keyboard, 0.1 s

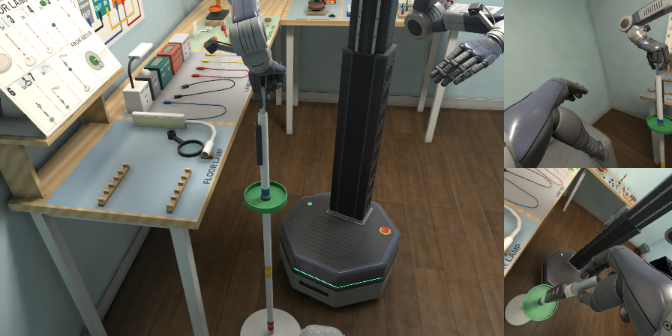R 3 508 967, 0 100 1, 34 -1 94, 18, tips 15 31 124, 24 63 126, 6 63 125, -10 40 66, -21 39 59. L 433 455 934, -63 77 -7, 54 50 68, 96, tips 15 12 123, 21 -106 124, 4 -106 125, -13 -107 122, -28 -104 102. Base. Camera 1604, -3 60 80, 100 5 0

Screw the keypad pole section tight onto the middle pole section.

R> f1 x10 index 0 -2 0
